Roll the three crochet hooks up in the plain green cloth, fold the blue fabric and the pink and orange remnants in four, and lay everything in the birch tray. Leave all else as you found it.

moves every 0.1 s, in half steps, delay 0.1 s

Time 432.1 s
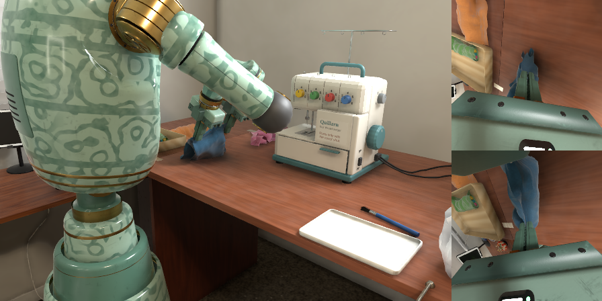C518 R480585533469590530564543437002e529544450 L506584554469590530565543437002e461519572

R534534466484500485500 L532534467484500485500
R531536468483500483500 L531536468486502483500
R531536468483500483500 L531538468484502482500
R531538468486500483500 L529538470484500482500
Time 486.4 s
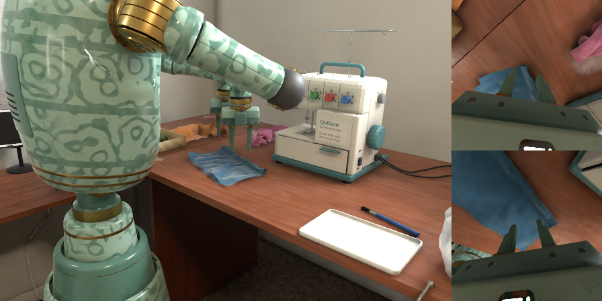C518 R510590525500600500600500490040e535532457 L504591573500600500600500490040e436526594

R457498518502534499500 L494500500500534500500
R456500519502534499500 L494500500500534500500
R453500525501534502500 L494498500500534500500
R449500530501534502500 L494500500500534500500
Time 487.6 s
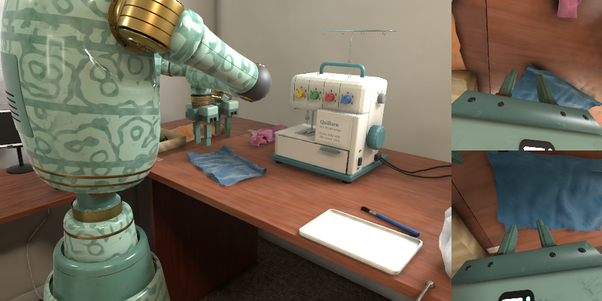C518 R480592546500600500564499423040e516532485 L501592573500600500564501423040e432528595

R465504533501526502500 L496500498500526500500
R474502522501518502500 L499498498500518500500
R485500510 L499498498500510500500
hold
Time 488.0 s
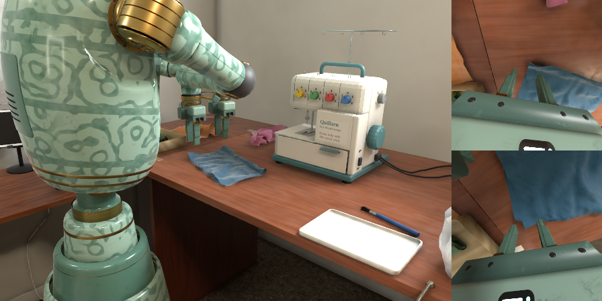C518 R473593553500600500549500413040e510532490 L500592573500600500550500413040e432528595

hold
R500498500500500500500
L500500500
hold
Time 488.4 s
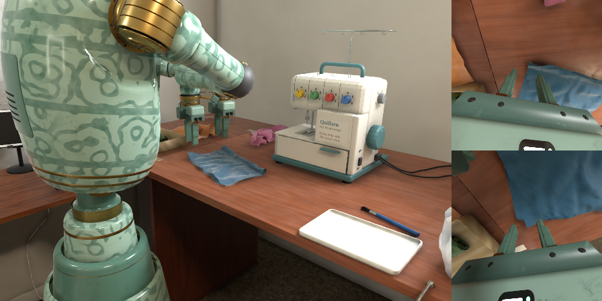C518 R472593553500600500549500413040e510532490 L500592573500600500549500413040e432528595

R500500500500500500503 L499500498500500500503
R501506504499500498500 L499506496
R503516510 L499516490497500500500
R507524515497500497500 L498524486496500498500
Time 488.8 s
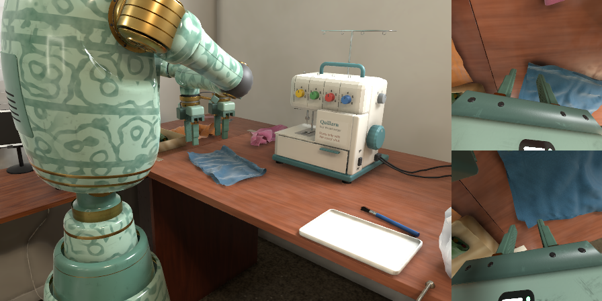C518 R473594554500600499549499413043e509532490 L500593573500600500549500413043e432529595

R507530518496500498500 L498532486495500497500
R505536515497500497500 L500536487
R502536509 L498538491
R501530502500500500500 L499530496
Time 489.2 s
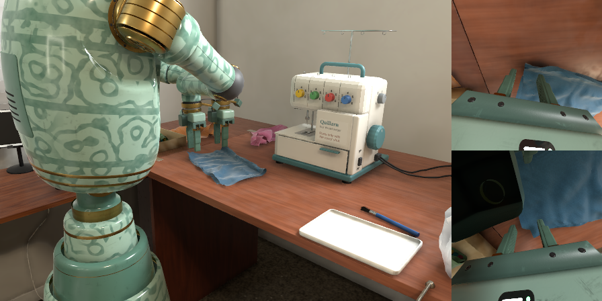C518 R474602557502600497549496413043e502535493 L500601570501600497549497413043e431534593

R500520500 L499520498
R499510498 L500510500
hold
hold
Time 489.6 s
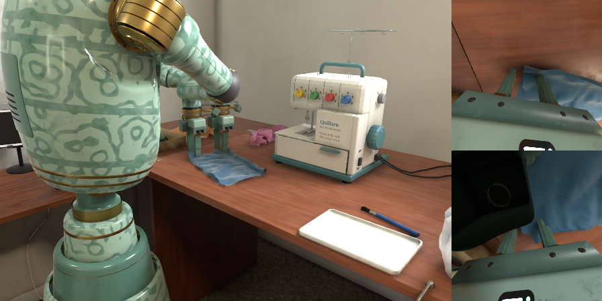C518 R474605557502600497549496413043e501536493 L500604570501600497549497413043e431535592

R500500500
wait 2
L500500500
R500502500 L500502500
R500504500 L499504498
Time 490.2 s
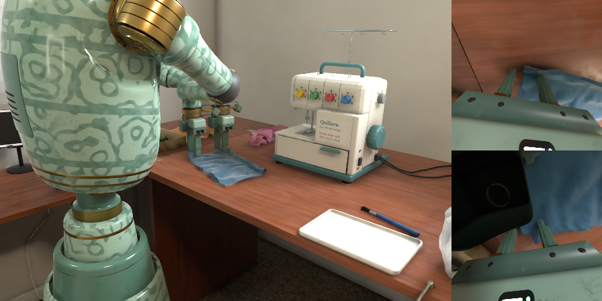C518 R474605557502600497549497413043e501536493 L500605570501600497549497413043e431535592

R499504498 L499504498
R499504498 L499504498
R499504498 L499504498
R499504498 L500504500
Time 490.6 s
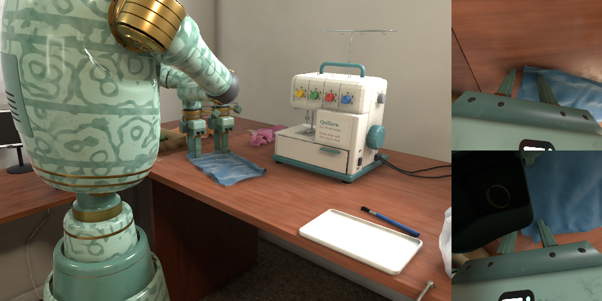C518 R474606557502600497549496413043e501536493 L500605570501600497549497413043e431536591

R500504500 L500504500
hold
hold
hold
R500504497500500500496 L500504500500500500496
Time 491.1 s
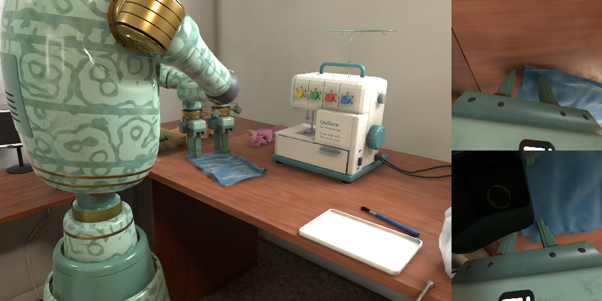C518 R474606557501600497549497413043e501537492 L500606570501600497549497413043e431536591

L500504497
R502502496499500498496 L502504496499500498496
L502502496
R503502495499500498496 L502502496500500500496
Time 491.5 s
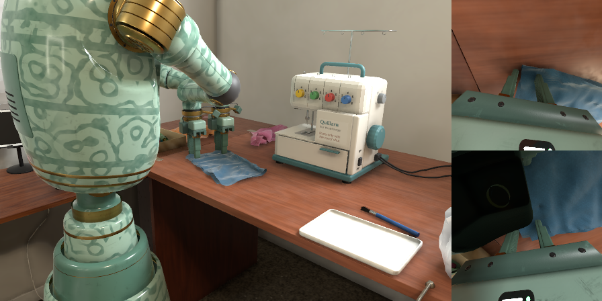C518 R474606557502600497549497413035e501537492 L500606570502600497549497413035e431536591

L503502495
R505502493500500500496 L502502493500500500496
R505502493 L500502494
R503502495499500498496 L502502496500500500496
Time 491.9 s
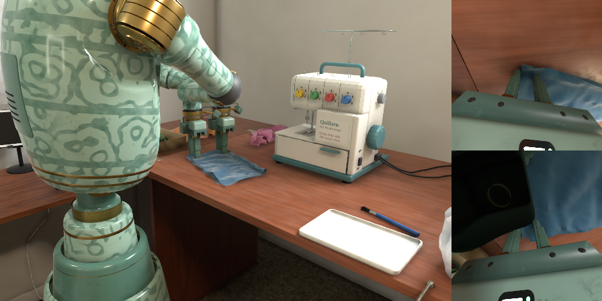C518 R475606556501600498549497413027e502537491 L501606569502600497550497413027e432536591

R503502495 L502502496
R503502495500500500496 L502502496500500500496
R505504493 L502504496
R503502495500500500496 L502502496500500500496
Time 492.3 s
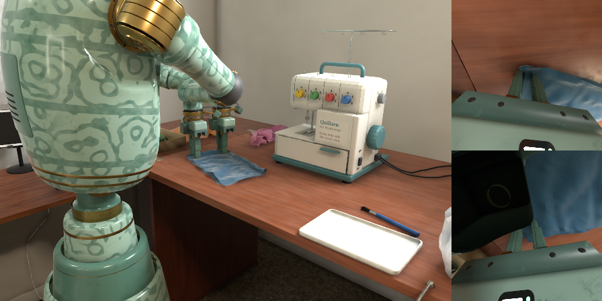C518 R475606555502600498549497413020e503537491 L501606568502600497550496413018e432536590

R502502496 L502502496
R502504496499500498496 L502504496501500502496
R503502495
R503502495500500500497 L502502496500500500497
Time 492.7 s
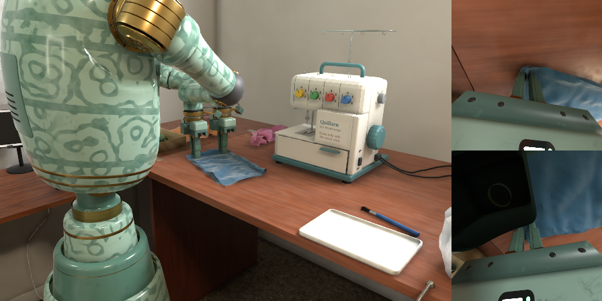C518 R476606554502600497549496413012e504537490 L502606567502600497550497413010e433536590

R503502495
R502502496500500500497 L502502496500500500497
R503504495 L500502494
R503502495 L503502495
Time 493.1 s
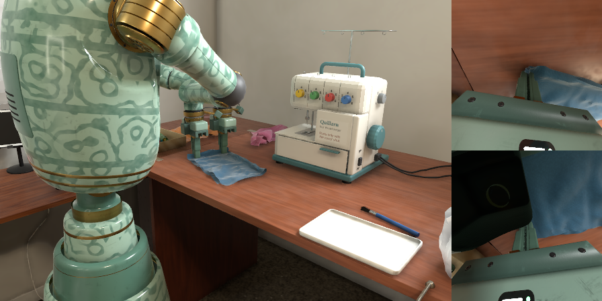C518 R476606554502600498549497413002e505537490 L502605566502600497550497413002e433536590

R503502495 L503502495
R502502496500500500497 L502504496
L500502497500500500506
R500504497
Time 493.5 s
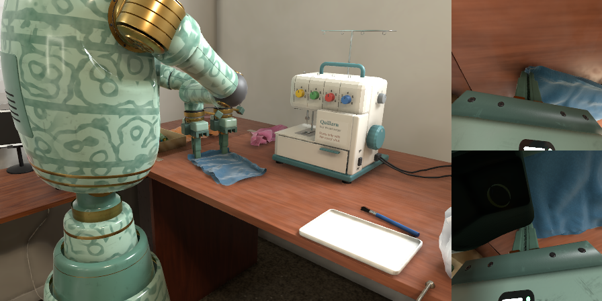C518 R476606553502600498549497413002e506538489 L502605566502600497550497413002e434536589

R500504497498500501506
hold
hold
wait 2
R500494497500500500500 L500494497
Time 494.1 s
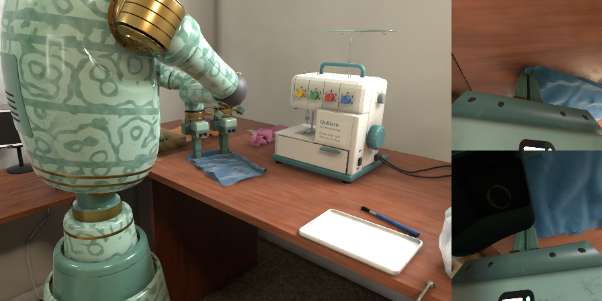C518 R476606553501600497549497413002e506538489 L503605566502600497550497413002e434536589

R503486495503500500500 L502486496501500502500
R505474493 L505474493503500503500
R505466490503500503500 L507466489503500503500
R505464488 L508462488504500502500
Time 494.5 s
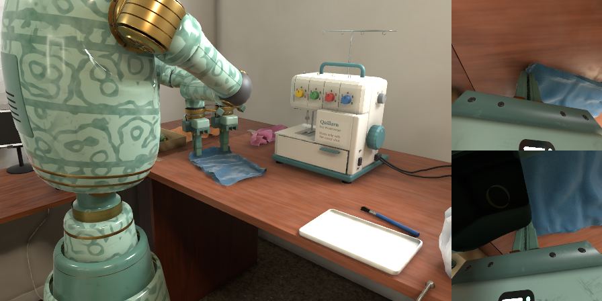C518 R477601551501600499550499413002e510536487 L503601564500600499550499413002e436534589

R507466484501500502500 L508466485
R509466482 L511468482
R509470479 L512470480
R510470478 L512468480
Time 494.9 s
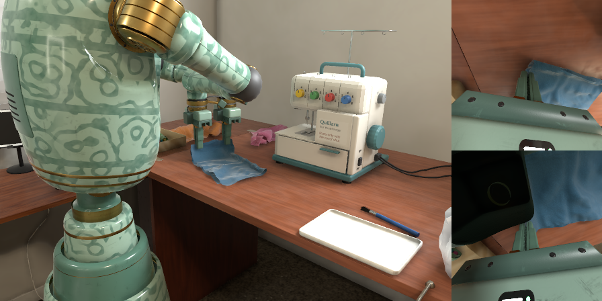C518 R480594548500600500550500413002e516533484 L506594561500600500550500413002e439531589

R512472477 L512472477
R513474476 L513474476
R512476474 L515476474
R514478473 L516478473
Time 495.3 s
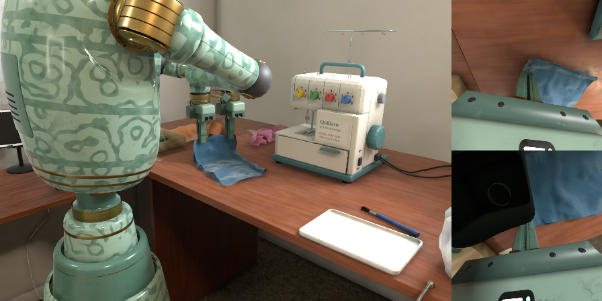C518 R482589543500600500550500413002e521530481 L508588555500600500549500413002e444528588

R515480471 L517480470
R515482469 L517482470
R515482469 L517482470
R515484469500502500500 L517482470
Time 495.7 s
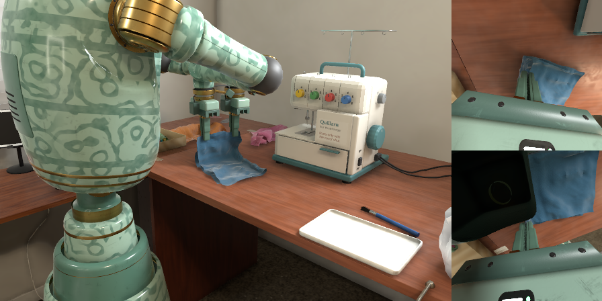C518 R486585536500600500550500413002e527527476 L512584549500600500549500413002e449526584

R514484470 L516484473
R510488478 L515486477
R507492484 L510490484
R502496490
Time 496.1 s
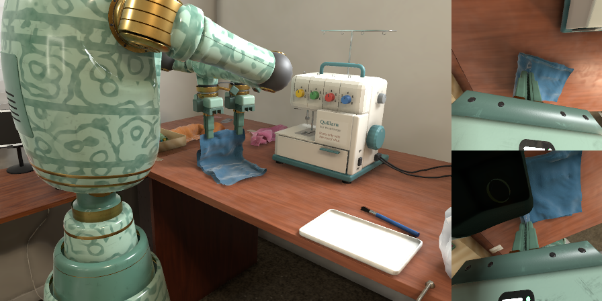C518 R489582531501600500549500413002e531525472 L515582544500600500549500413002e453524581

hold
L500498500
hold
R499500498
R502502493 L503502495
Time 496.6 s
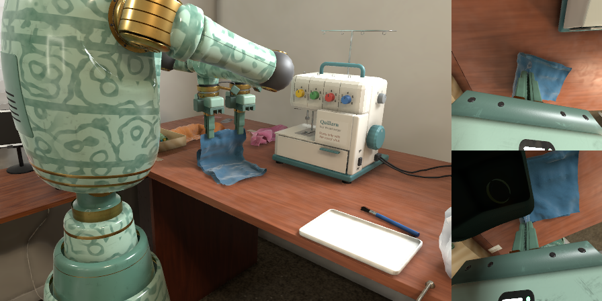C518 R489582531501600500549500413002e531524471 L515581544500600500550500413002e453524581

R504504486 L508506488502500499500
R507508478502500499500 L512508480
R511510472502500496500e509514474 L512508474502500496500
R512512471 L514510473
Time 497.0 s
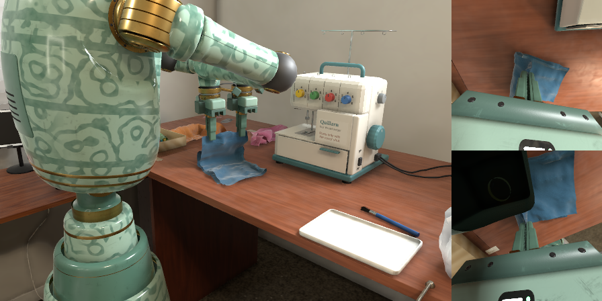C518 R491584527502600501549500413002e533526467 L517583540501600500550500413002e455525578

R512512471500500497500 L515512471502500496500
R514512470 L515512471502500496500
R512514471502500499500 L514512473503500495500
R512514471502500496500 L514514473
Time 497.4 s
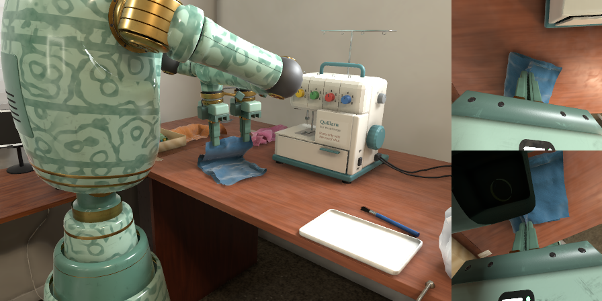C518 R494586521504600502549500413002e535528461 L520586534503600502550500413002e458527573

R512516471502500496500 L515516474502500496500
R512518474502500496500 L513516476502500496500
R510518475 L512516477502500496500
R509520474500500497500 L512518477502500496500
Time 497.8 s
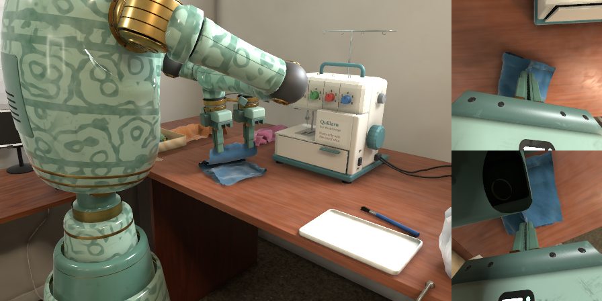C518 R497590516507600503549500413002e536530455 L523590528505600503550500413002e460529568

R509520474502500496500 L512520477503500495500
R510522475 L512522477503500495500
R509522479503498497500 L510522478502500496500
R509524479 L510524481502500496500
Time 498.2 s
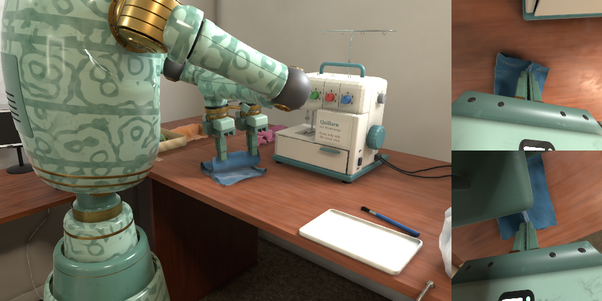C518 R499595511509599505549500413002e537532449 L525594524508600505550500413002e462531562

R509526479500500497500 L510524481
R509526479 L509524482
R506526482502500499500 L509526482502500499500
R505522488 L508520488
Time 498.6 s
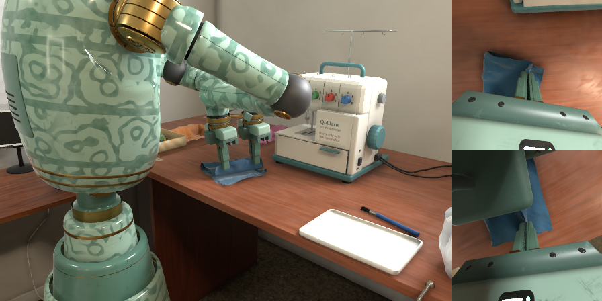C518 R501600507510599506549500413002e536535443 L527600520509599505550500413002e463534556

R505516490 L506512492500500497500
L503506497500500497500
L500502500
hold
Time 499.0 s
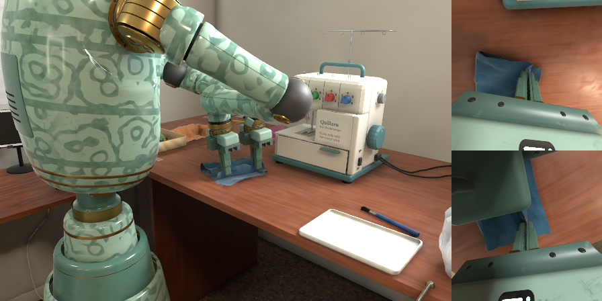C518 R502602506511599506549500413002e536536442 L528602518510599506549500413002e463535555

hold
R499502496500500500528 L500500497500500500528
R503502492 L505502493
R507502486 L507502486
R508502485 L509502482
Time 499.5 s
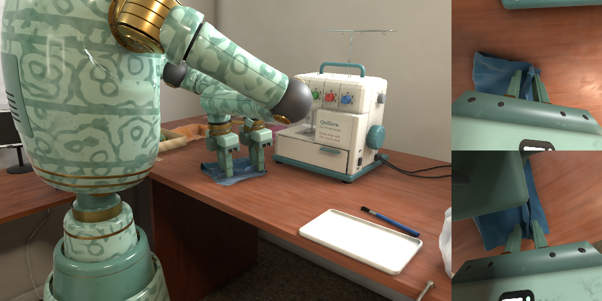C518 R503603504511599506550500413030e536536440 L529602518510599506549500413030e464535553

R508502485 L507502484
R510502484 L509500482
R509500482 L510498484
R509498482 L510498484
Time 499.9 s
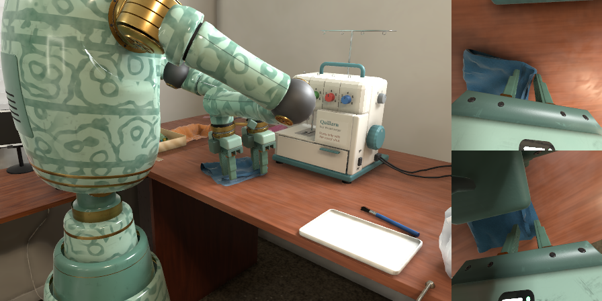C518 R505603501511599506550500413030e537536436 L531603514510599506549500413030e465534548

R509498482 L509498482
R509496482 L509496482
R507492484 L505492485
R505488488 L504488486
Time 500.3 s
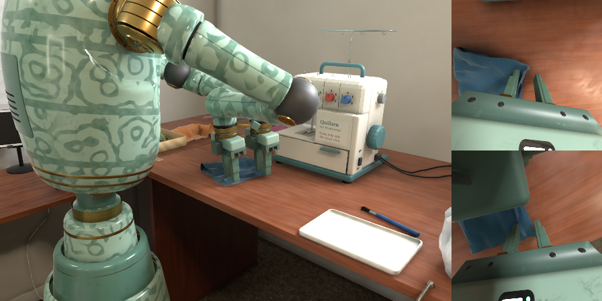C518 R507603497511599506550500413030e537534431 L533602510510599506549500413030e467533544

R502486490 L502484490
R498484491 L501482492
R496482493 L498482491
R498480494 L496482493
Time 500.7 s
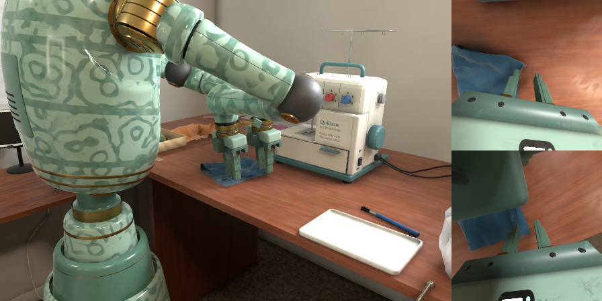C518 R507600495511599506550500413030e538533430 L533599508510599506549500413030e467532543

R497480497 L496480495
R495480497 L496480498
R495480497 L494480500
R495480497 L493482498
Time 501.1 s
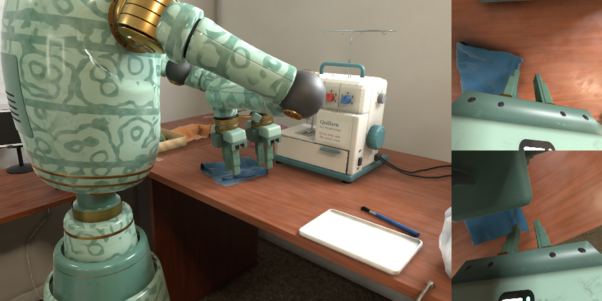C518 R506596494511599506550500413030e539530430 L532595507510599506549500413030e468531545

R493482498 L495482497
R493482498 L495480497
R493482498 L495480497
R495482497 L495482497
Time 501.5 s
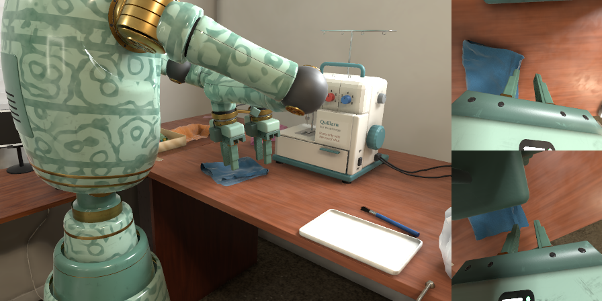C518 R505592494511599506550500413030e540528430 L531591507510599506549500413030e468529547

R495484497 L496484498
R496488498 L496488498
hold
hold
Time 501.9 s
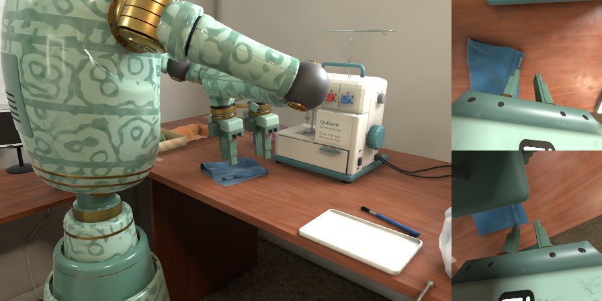C518 R504589493511599506550500413030e541527431 L530588506510599506549500413030e468529548

L500500500
hold
L498500501500500500515
L489502509
L479504518498500501500
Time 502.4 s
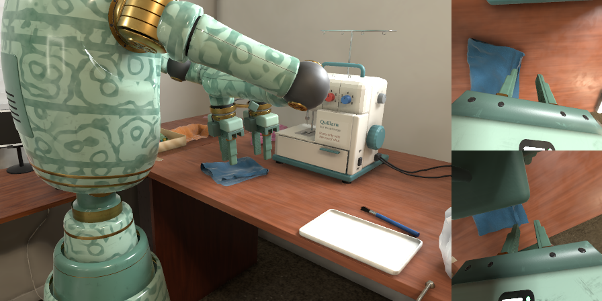C518 R504589493511599506550500413030e541527431 L530589507510599506550500413045e468529549

L468504530498502504500
L460506539497502505500
L455508543497500505500
L455508543497500505500
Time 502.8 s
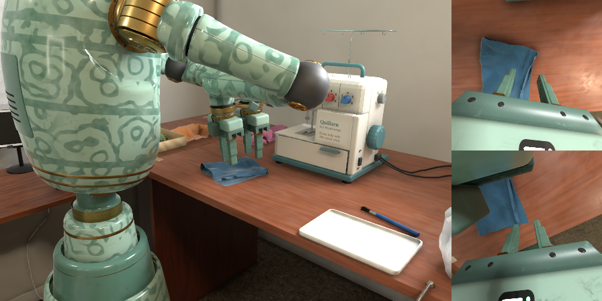C518 R504589493511599506550500413030e541527431 L522590515507600503549499413045e463531560

L457506542498502507500
L457506542498502507500
L457508542497500505500
L457508542497500505500
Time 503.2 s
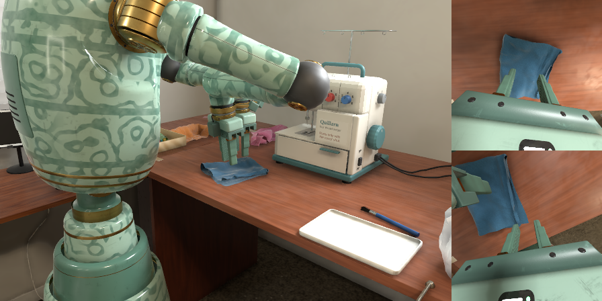C518 R504589493511599506550500413030e541527431 L514591523504600502548500412045e458532568

L457516539498500507500
L462526535498500507500
L472540526
L482548516
